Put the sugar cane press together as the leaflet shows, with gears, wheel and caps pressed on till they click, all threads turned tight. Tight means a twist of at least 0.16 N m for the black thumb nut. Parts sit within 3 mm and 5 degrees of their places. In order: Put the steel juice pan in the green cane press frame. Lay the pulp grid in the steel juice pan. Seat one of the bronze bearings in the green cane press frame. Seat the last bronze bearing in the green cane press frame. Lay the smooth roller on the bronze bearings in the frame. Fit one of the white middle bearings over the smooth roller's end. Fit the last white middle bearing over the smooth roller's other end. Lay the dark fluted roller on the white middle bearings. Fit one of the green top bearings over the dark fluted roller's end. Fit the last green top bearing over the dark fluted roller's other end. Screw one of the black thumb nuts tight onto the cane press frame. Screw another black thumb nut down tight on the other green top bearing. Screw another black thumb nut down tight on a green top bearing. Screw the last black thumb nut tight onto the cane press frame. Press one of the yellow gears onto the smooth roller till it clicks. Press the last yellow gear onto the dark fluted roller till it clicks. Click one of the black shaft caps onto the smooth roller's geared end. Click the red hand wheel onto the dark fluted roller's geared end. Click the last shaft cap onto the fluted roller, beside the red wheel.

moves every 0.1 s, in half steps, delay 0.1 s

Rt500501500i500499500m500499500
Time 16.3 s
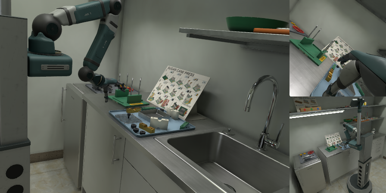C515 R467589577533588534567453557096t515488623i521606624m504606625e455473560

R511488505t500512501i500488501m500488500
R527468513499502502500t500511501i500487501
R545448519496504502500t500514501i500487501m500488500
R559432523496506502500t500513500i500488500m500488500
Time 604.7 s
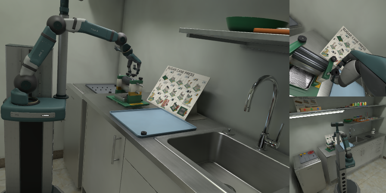C515 R489565627500600500590500543011t515529624i515565625m507545563e385504573

hold
hold
Ri501493498m500500501
hold
hold
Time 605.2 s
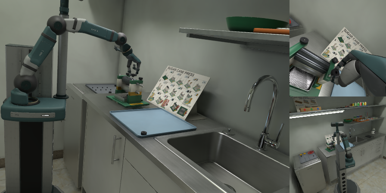C515 R489565628500600500590500543012t515528624i515566626m507545562e385504574

R500504500
R498510502502500498500
R498512502
R500508500
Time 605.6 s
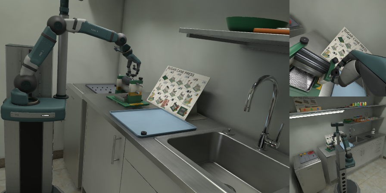C515 R489566628500600500590500543012t515528624i515565625m507545563e385504574

hold
hold
Rt502510498i501492498
Rt502511497i501490498
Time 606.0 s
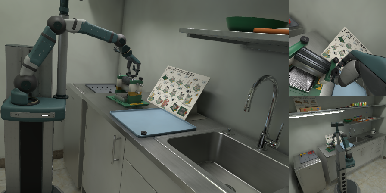C515 R489566628501600501590499543012t515528624i516565625m507545563e385504574

Rt501513496i501489497
Rt501514496i501487496
R500502500t501515495i502485495
R500502500t502516495i503484495
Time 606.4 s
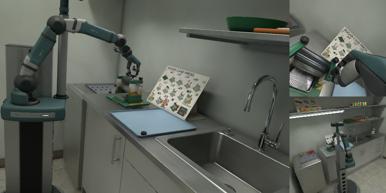C515 R489567628501600501590499543011t515529624i515565625m507545563e385504574

hold
R500504500
R500508500502502502500
R498512500502504502500
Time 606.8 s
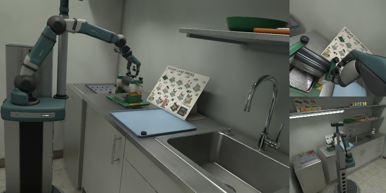C515 R489567628501600501590499543011t515529624i516565625m507545563e385504574

R498512500502504502500
R500510500
R500508500502502502500t502511497i501490497m500500499
R500506500t502506499i500494499
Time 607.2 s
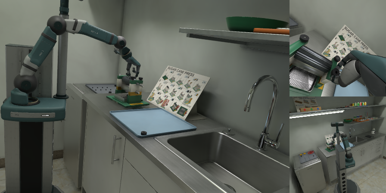C515 R489570628499600502591500541011t515529624i516565625m507545563e385504574

Rt502508498i500493498
R498502500500500500500t503509498i501491498
Rt503511497i502489497
R500502500498500502500t502509498i501491498
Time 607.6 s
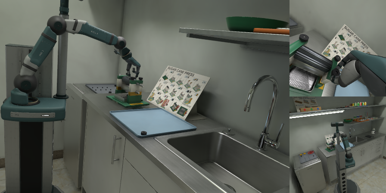C515 R489570628499600502592500540011t514529624i515565625m507545562e385504574

R498500498495498508500t501503499i501497499
R498498498491498515500t500498500i500501500
R496496498489498519500t500496500i500503500
R496494496488496521500t500494500i500504500
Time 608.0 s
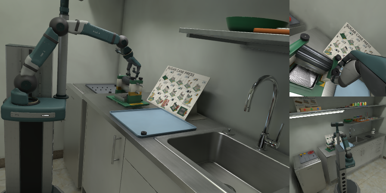C515 R488570628492600498591508541013t514528624i515568625m507545562e387506575

R496494496488496521500t500493501i500504500m500499505
R496496498489498519500m500498507
R498498498493498511500i500500499m500498508
R498498498t501499500m500500507
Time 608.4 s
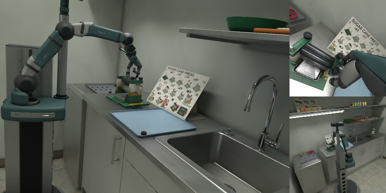C515 R487569627478597490588524542023t514521624i515576626m507543567e394510578

Rm500500505
Ri501497500
Ri501496500
R500500494500502500500i501495500m500500501
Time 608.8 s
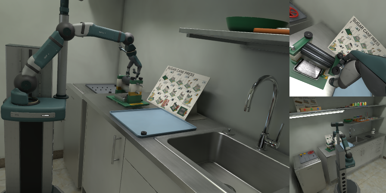C515 R487569627478597489587525542024t515521624i515576625m507543573e395510578

R501498490i500494500
R501498488500502500500
R499500486500502500500i500493500
R495500486500502500500
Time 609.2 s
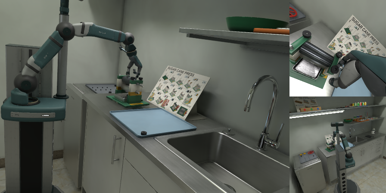C515 R487568625478597490588525541023t515521624i515576626m507543574e395510578

R493500487500502500500i500493499
R491500489
R489500489i501491499
R487500491
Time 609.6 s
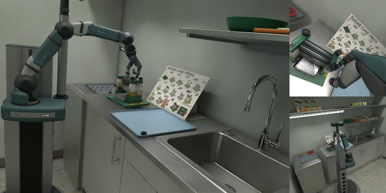C515 R487568623478597490588525540023t515521624i514575626m507543574e393509576

R486500495i502491499
R484500499
R484500501
R482498503
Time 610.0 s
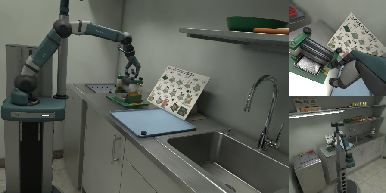C515 R485569621478597490588525540022t515521624i514574625m507543574e391508575

R481498508
R481500512500496500500i503493499
R485498515
R487502517500496500500
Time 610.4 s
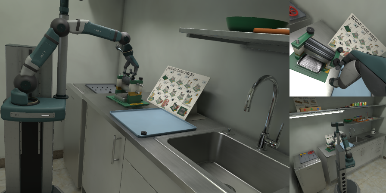C515 R482568621477597490588525540018t515521624i516565624m507543574e389506575

R491502517500496500500i501504500
R493502515i500507501
R497502514500496500500i500509501
R499502514i499511502
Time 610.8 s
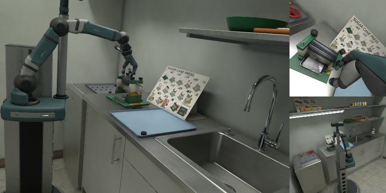C515 R480568624478597490588524542017t515521624i517564623m507543574e388506575

R501504514i499512502
R503504514500498502500i498513502
R507504513i498514502
R511506513500498500500i498515502
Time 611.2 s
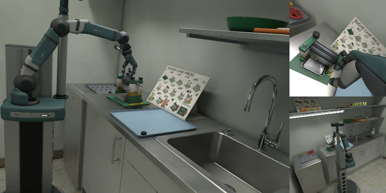C515 R480568626478597489587525543019t515521624i516566624m507543574e389507576

R513506511500498500500i498516502
R515506507i498517502
R516504503i497515501
R514502501
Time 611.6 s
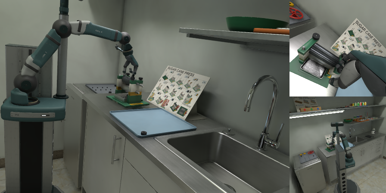C515 R482568629478597489586525544024t515521624i516577626m507543574e391508578

R514502499
R514500497500502500500i498500499
R514500495i500495499
R510500497i501491499
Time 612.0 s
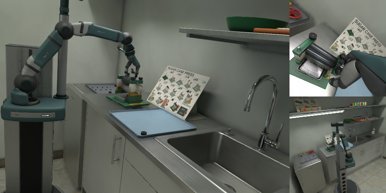C515 R484569628478597489587525543027t515521624i513583626m507543574e393509578

R510500495500502500500i502492500
R509500493i501493500
R507500489500502500500i501494500
R505500488500502500500i500495500
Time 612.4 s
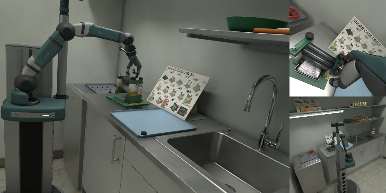C515 R487569628477597489587525542024t515521624i515576626m507543574e395511579

R503500484500502500500
R501500482500502500500i500494499
R497500484500502500500
R495500486500502500500i500493499
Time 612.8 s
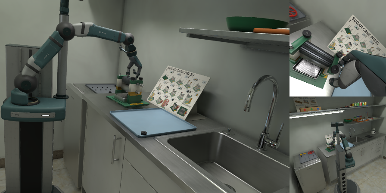C515 R487569625478597489588525541023t515521624i515576626m507543574e395510578

R493498487500502500500
R489498487i501492499
R487500489
R487500493i501491499
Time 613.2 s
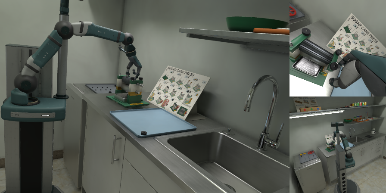C515 R486569623478597490588525540023t515521624i514575626m507543574e393509576

R486500497
R484500499i502492499
R482500499i502492499
R482498503
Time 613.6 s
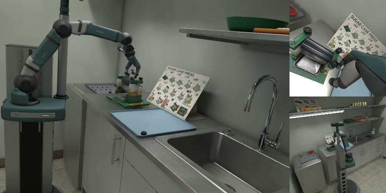C515 R485569621478597490588525540022t515521624i514574625m507543574e391508575

R481498508i503492499
R481500514500496500500
R483498517
R487502517500496500500i502501500
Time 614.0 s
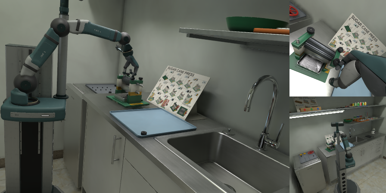C515 R482569621478597490588525540018t515521624i516565624m507543574e389506575

R491502515500496500500i501505501
R493502513i500507502
R495502514i499509502
R499504516498496502500i499510502
